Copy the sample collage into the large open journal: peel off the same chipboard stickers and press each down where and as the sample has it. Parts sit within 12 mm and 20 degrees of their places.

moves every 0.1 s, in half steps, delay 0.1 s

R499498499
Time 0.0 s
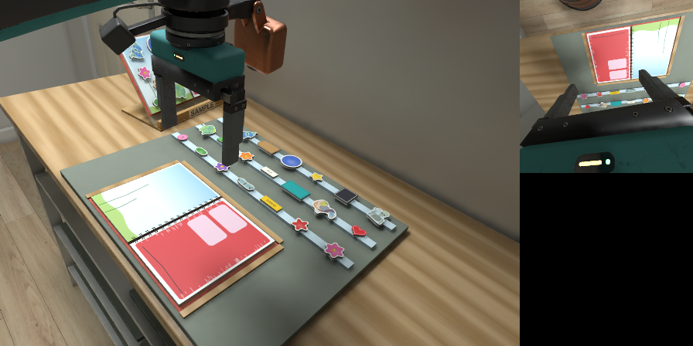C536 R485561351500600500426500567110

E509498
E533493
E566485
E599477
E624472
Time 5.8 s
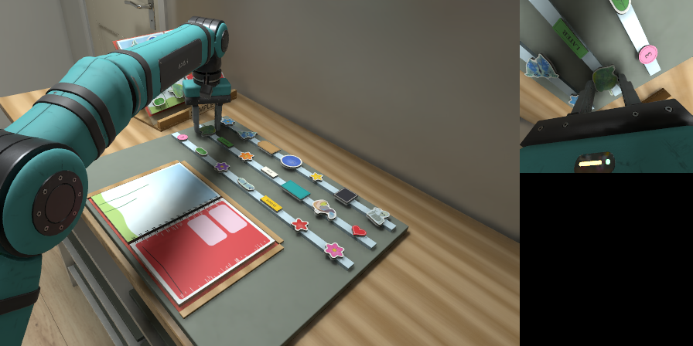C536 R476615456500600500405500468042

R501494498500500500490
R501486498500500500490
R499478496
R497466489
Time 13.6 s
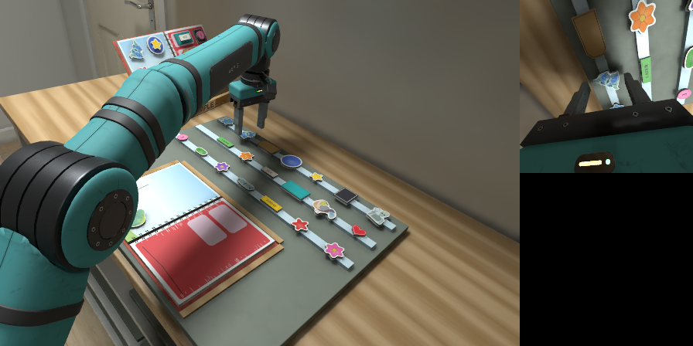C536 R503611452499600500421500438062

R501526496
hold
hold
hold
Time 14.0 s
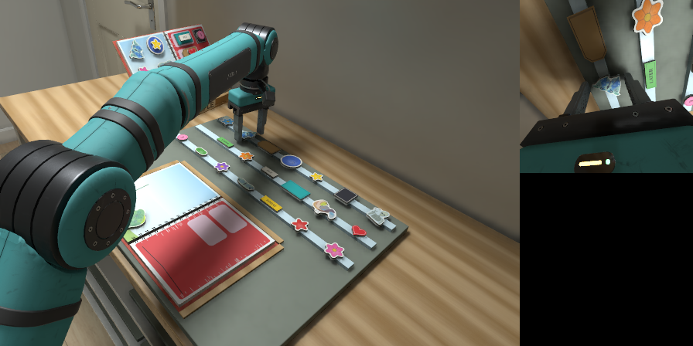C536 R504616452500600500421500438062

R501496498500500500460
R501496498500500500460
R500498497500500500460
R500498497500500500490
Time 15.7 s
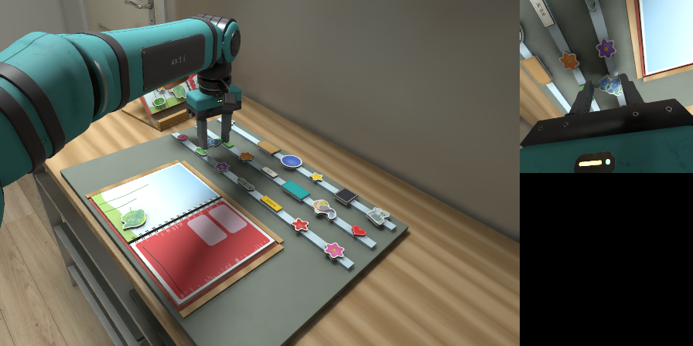C536 R482607423501600500421501438048

R427508404
R438514420
R456516439
R472512461
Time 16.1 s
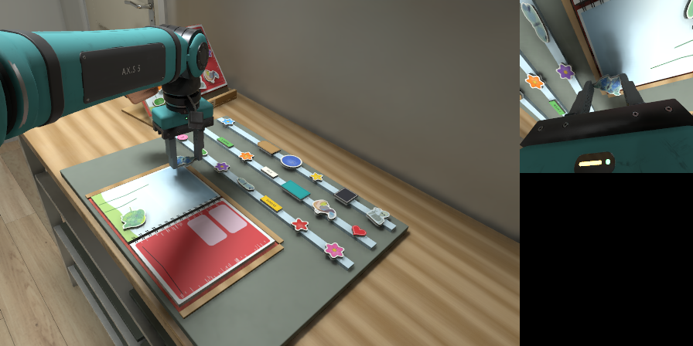C536 R469609407501600500421501438048

hold
R495500494
hold
hold
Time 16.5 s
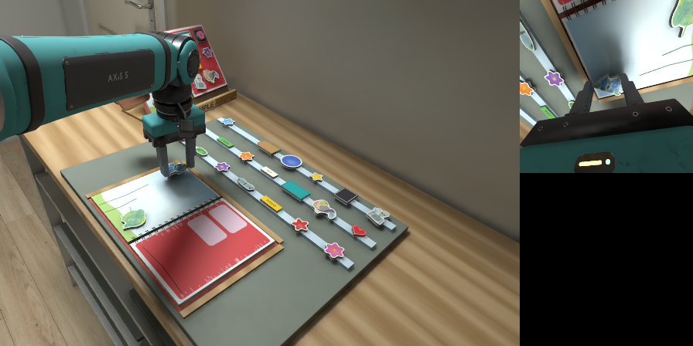C536 R466611403501600500421500438048

hold
R501510498
R501520498502500501500
R501522498
R500510497502500501510
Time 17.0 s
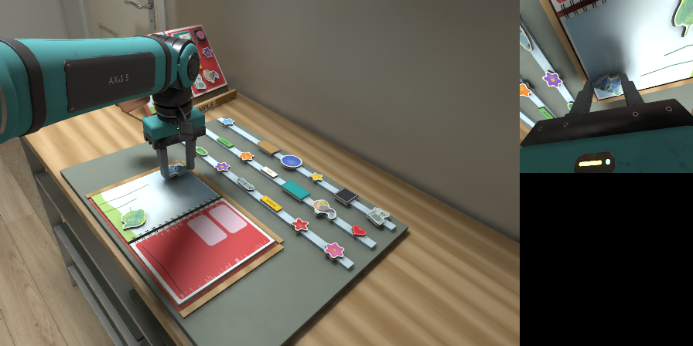C536 R466613404500600500421500438048

R500502497502500501507
hold
R501486498
R503474497500500497500
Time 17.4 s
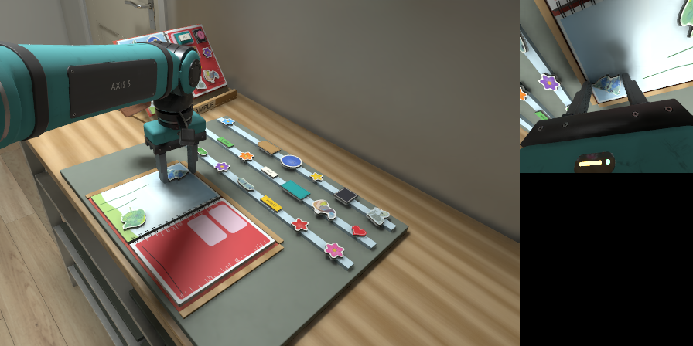C536 R466615404500600500421500438055

R507474498499500489500
R511484496498500480460
R510496497499500482460
R507502497500500490466
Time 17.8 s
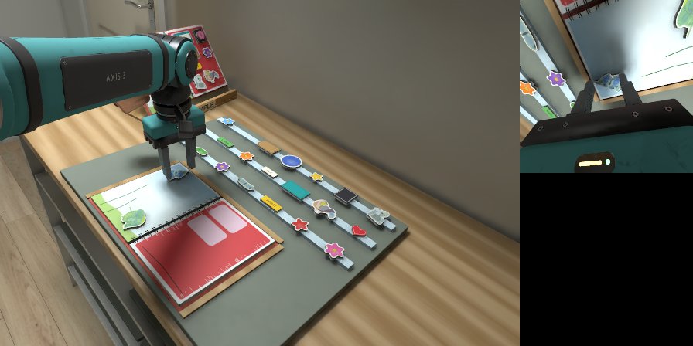C536 R467611404505600500421504438034

R502504497
R501504498
R499504497
R499504497
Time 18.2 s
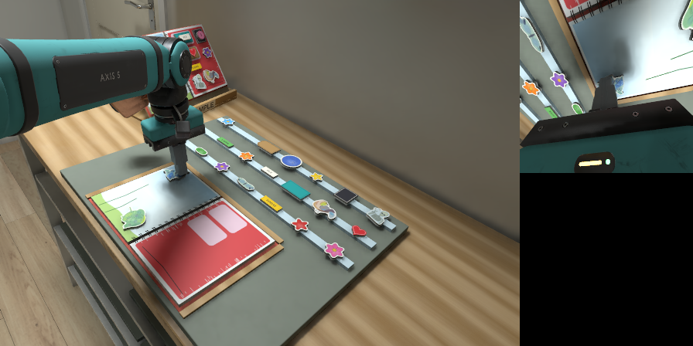C536 R468613403510600499422507438000

R499504497
R501502498
R501504498
R501504498
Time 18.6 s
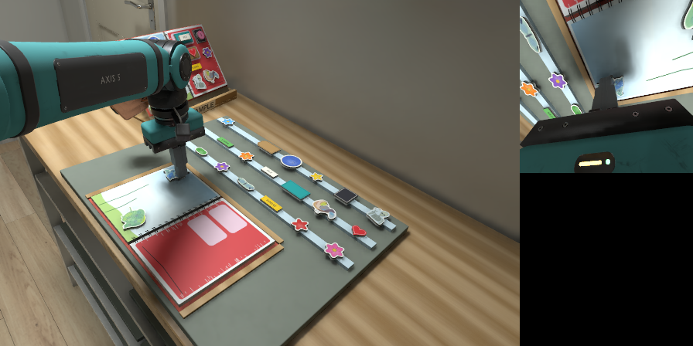C536 R468614403510600500422507438000

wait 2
R499486497
R500472500
R500464507501500510500
R503470518502498520532
R512478544502496518500
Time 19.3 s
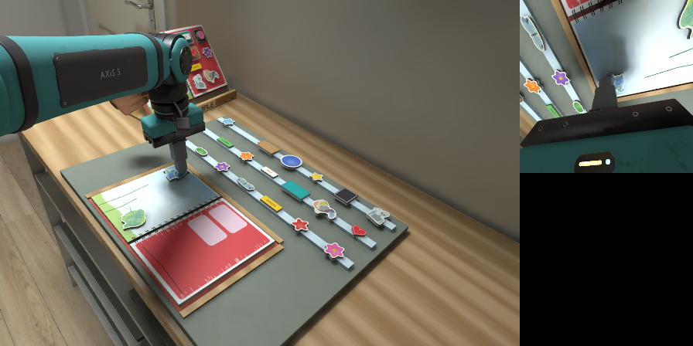C536 R468609405506600500422505438000

R523480571501494508500
R529492592500492503500
R532508599500490500500
R528520581500492500500
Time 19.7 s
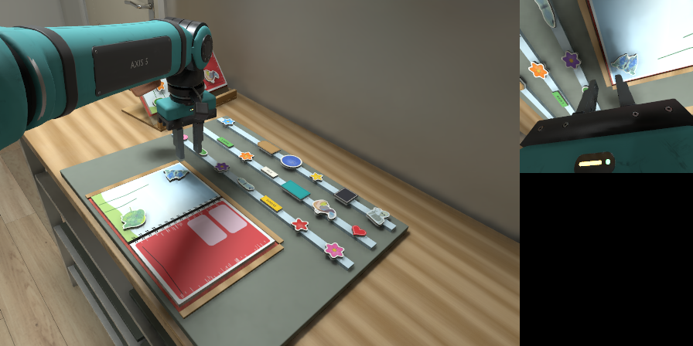C536 R471607416500600500423500436032

R519520557501494498500
R510512528
hold
hold
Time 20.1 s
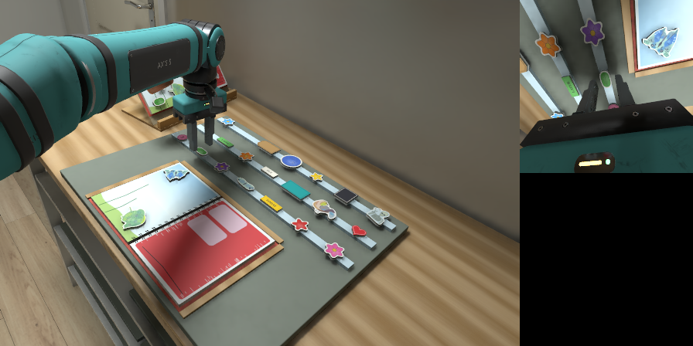C536 R476611428500600500426500432032

hold
R499514499500498500500
R497530500
R497528500
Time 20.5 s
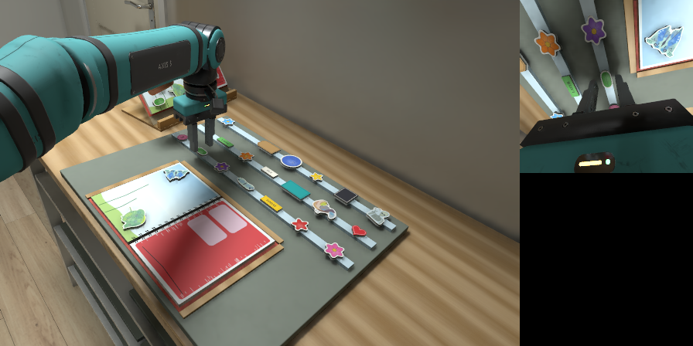C536 R475614429500600500427500432032

hold
hold
R500496497
R500498497501500501468
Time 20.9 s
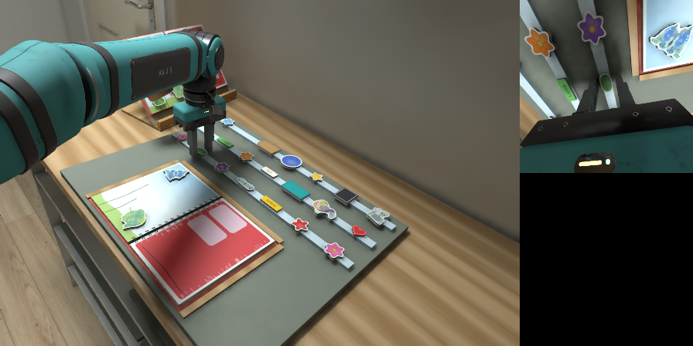C536 R475616429500600500427500432032

hold
hold
hold
R501490499
R501482499
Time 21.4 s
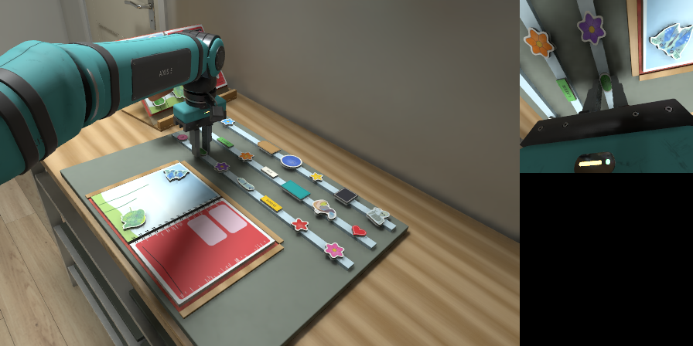C536 R475616429500600501427500432019

R497472494
R491464486
R478460471
R462464450
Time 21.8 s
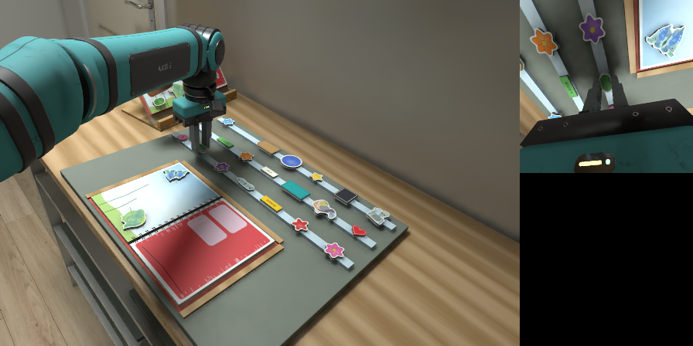C536 R475612428500600501427500432019

R445472428
R433482411
R427492400
R423496396
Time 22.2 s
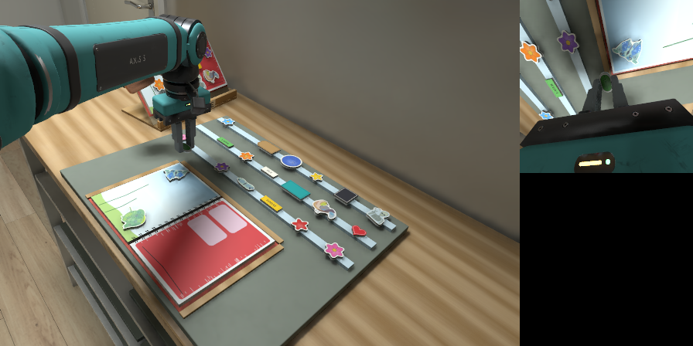C536 R464607415500600501427501432019

R420498396
R420496396499500501500
R423500398
R428508404
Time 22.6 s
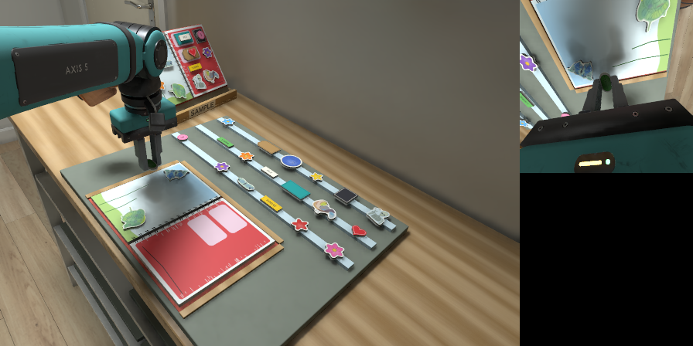C536 R449607396500600501427501432019

R439514420
R455518440
R474514464
R488508480
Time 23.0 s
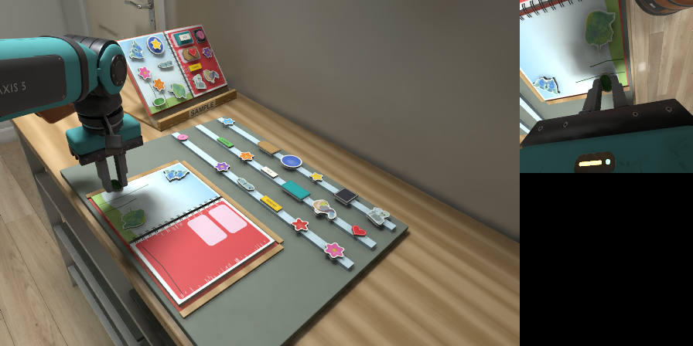C536 R439610382500600500427500432019

hold
hold
hold
R500510500500504500500
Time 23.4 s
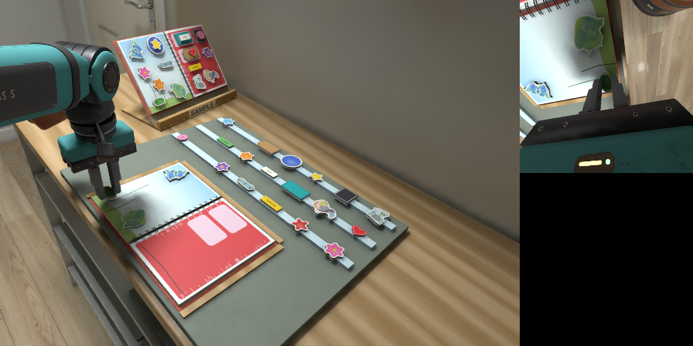C536 R438611381500600500427500432019

R500522500499508499500
R500522500499508499500
R500512500500504500510
R501502498502500501507
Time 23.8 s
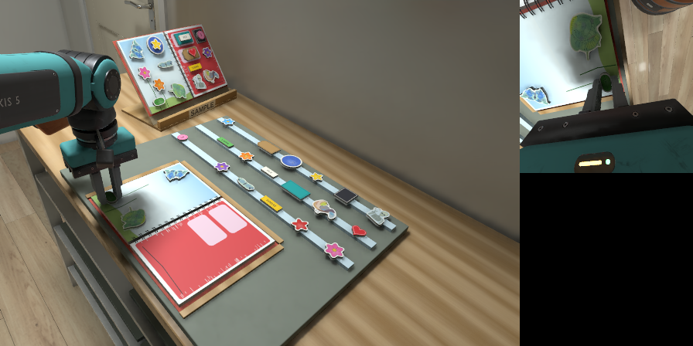C536 R438615381500600499424500435019

hold
R500486497501500498500
R500474500
R501474511511500499500
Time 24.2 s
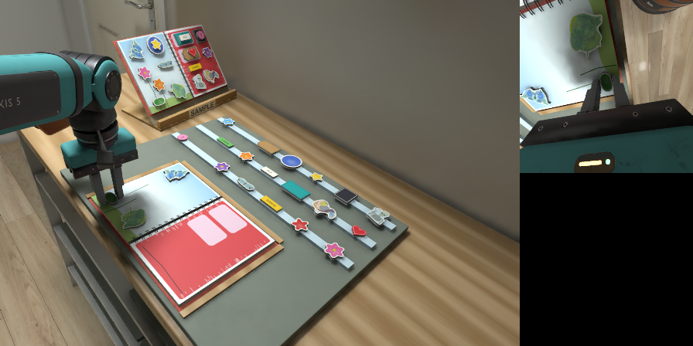C536 R438613381500600500424500435026

R502486523520500498474
R501498517517500499500
R500506508510500499500
R501508501
